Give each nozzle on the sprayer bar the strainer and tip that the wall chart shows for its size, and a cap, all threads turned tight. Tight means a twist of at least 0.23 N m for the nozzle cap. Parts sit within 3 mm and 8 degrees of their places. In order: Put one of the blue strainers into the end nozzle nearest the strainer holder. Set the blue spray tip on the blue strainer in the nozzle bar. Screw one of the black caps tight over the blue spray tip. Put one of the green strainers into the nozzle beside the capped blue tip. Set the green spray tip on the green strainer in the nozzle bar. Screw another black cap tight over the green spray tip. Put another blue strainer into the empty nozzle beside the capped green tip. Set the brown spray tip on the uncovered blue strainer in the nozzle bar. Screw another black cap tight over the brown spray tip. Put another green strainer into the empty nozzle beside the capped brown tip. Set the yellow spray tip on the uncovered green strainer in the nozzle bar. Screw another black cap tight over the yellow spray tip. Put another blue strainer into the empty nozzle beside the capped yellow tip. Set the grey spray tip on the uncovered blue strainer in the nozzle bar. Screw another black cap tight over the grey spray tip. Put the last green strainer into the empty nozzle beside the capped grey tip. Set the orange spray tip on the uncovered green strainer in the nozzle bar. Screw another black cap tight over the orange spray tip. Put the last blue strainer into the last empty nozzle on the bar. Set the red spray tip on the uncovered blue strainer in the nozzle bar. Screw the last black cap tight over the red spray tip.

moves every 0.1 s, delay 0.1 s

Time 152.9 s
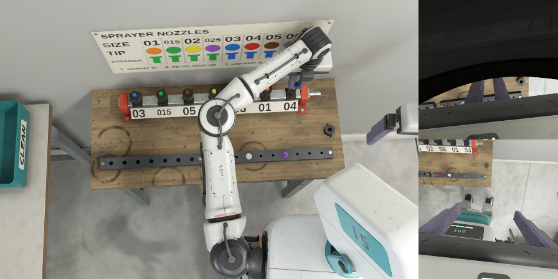C575 R595731306500600500600500493128e653699274 L558817371500600500600500504018e498753325

L500513501
L500517500
L500518500
L500515500
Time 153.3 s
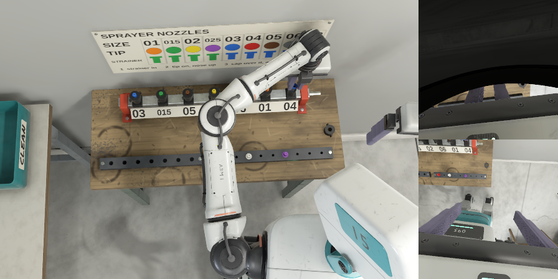C575 R595731306500600500600500493128e653699274 L558822371500600500600500504018e498755326

L500509500
hold
hold
L499500500500500500510
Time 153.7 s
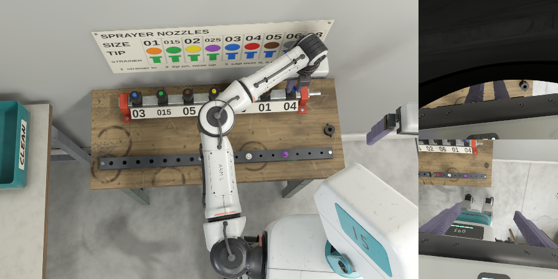C575 R595731306500600500600500493128e653699274 L558826371500600500600500504018e498758326

L499500500500500500508
hold
hold
hold
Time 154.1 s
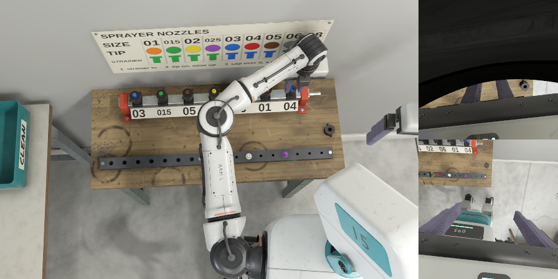C575 R595731306500600500600500493128e653699274 L557826371500600500600500504028e497758326

hold
L501497500
L501490500e501491499
L499481497
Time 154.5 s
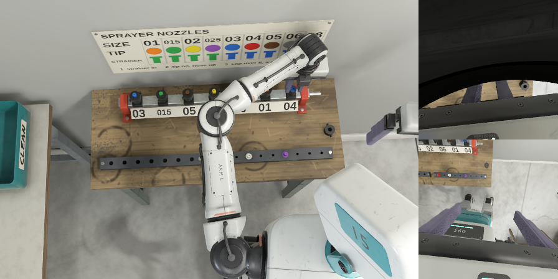C575 R595731306500600500600500493128e653699274 L558825371500600500600500504026e497758326

L496473492500499500500
L489470485500498500500
L479472476
L471480470500499500500
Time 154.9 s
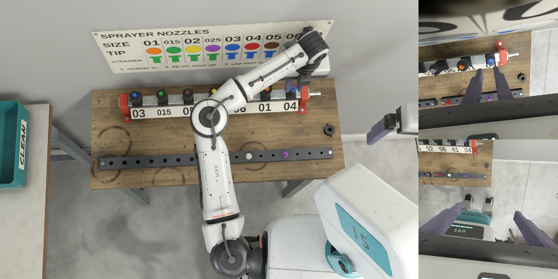C575 R595731306500600500600500493128e653699274 L554814367500600501600500506026e494751325

L466490467
L464499467499499500500e457497484
L464505467499498500500
L464511467
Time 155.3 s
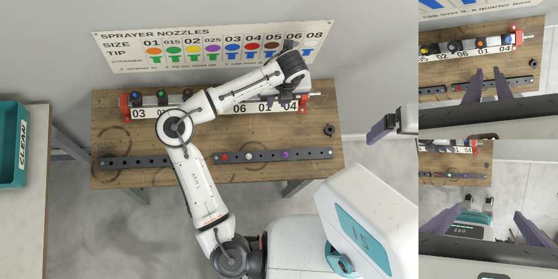C575 R595731306500600500600500493128e653699274 L540810352500600501600500507026e475748319

L464515468499499501500
L464518470498499501500
L465521471498498500500
L467524472
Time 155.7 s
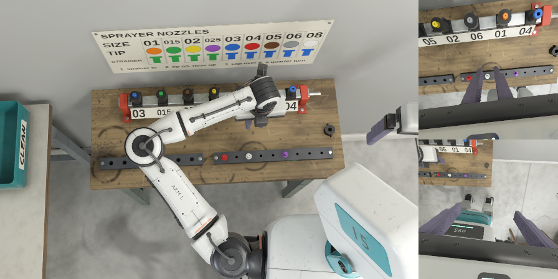C575 R595731306500600500600500493128e653699274 L524817339500600501600500509026e457752309

L468526473
L469530475500499501500e475511472
L472533478500498501500
L478534482
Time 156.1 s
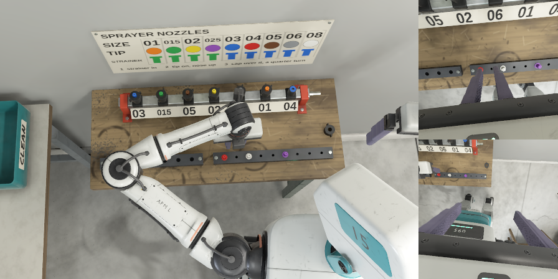C575 R595731306500600500600500493128e653699274 L510829327500600501599500511026e444758296

L486534488499499500500
L493530494
L497523499
L499514500
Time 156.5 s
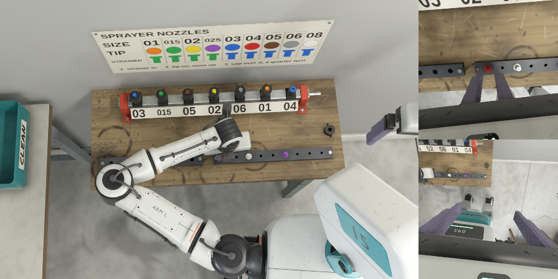C575 R595731306500600500600500493128e653699274 L505843323500600500599500512026e439763289

L500506500
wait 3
L500500500500500500481
hold
hold
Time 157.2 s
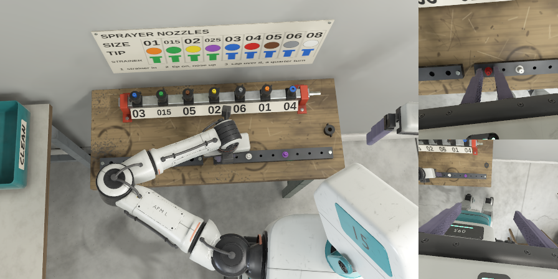C575 R595731306500600500600500493128e653699274 L505845323500600500599500513026e439765289

hold
hold
hold
L500495500
L500487500
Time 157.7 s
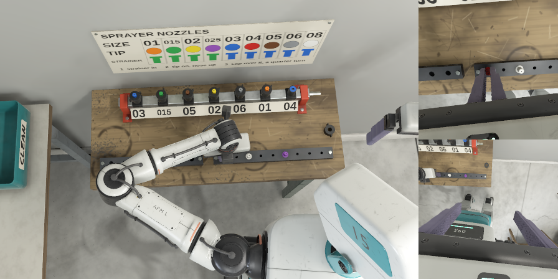C575 R595731306500600500600500493128e653699274 L505845323500600500599500513011e439765289

L505479505
L513474512
L522473520e518485525
L528475526e523485530
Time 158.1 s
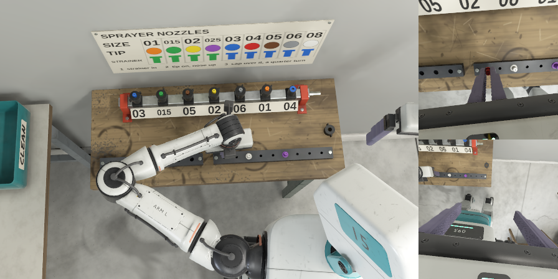C575 R595731306500600500600500493128e653699274 L507837325500600500599500513011e441762292

L531478529
L533481530
L534483530
L534484531
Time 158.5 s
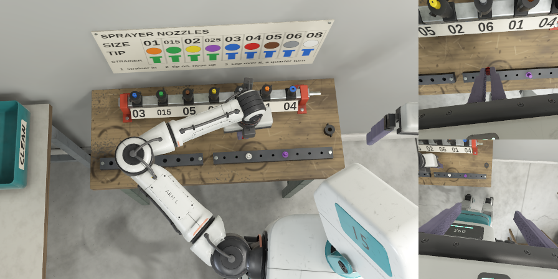C575 R595731306500600500600500493128e653699274 L520827337500600499599500513011e453757306

L534484531
L534485531
L535487532
L535489532e542491517
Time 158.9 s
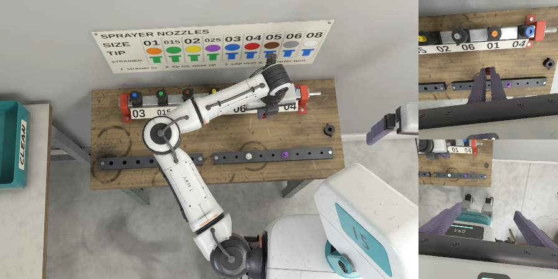C575 R595731306500600500600500493128e653699274 L533821349500600499599500513011e469754317

L535491532
L535493532
L531499529
L523507522
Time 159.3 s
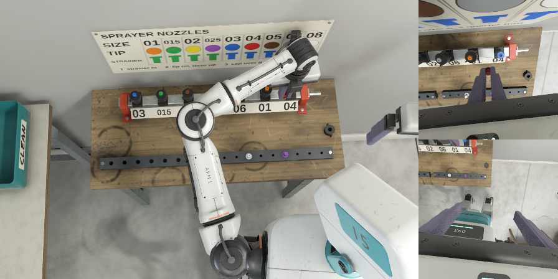C575 R595731306500600500600500493128e653699274 L551816365500600499599500513011e489752324

L513512513
L504512506
L500509502
hold
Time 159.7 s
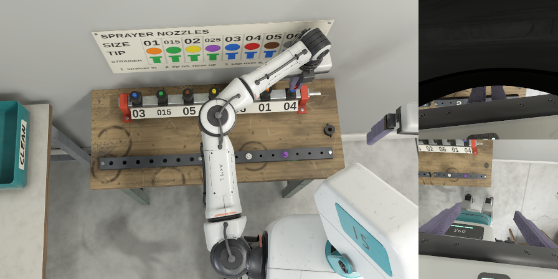C575 R595731306500600500600500493128e653699274 L558820371500600499599500513011e498754326

hold
L500500500
hold
L500501500
L500504500
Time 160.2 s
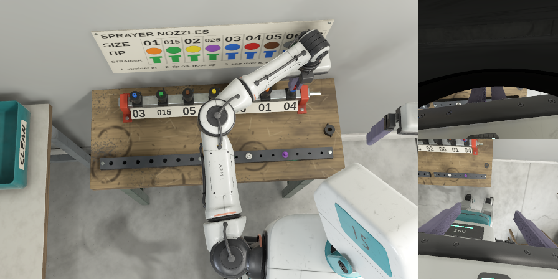C575 R595731306500600500600500493128e653699274 L557821371500600500599500513011e498755326

L500506500
L500508499
L500506500
L500503500
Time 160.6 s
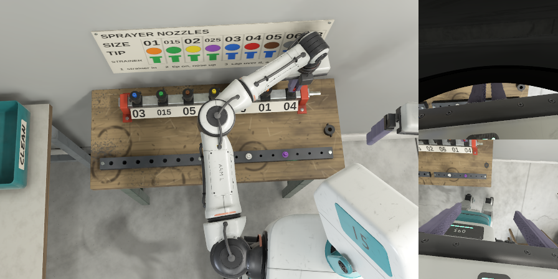C575 R595731306500600500600500493128e653699274 L557824371500600500599500512011e498756326

hold
hold
hold
L500500500500500500511
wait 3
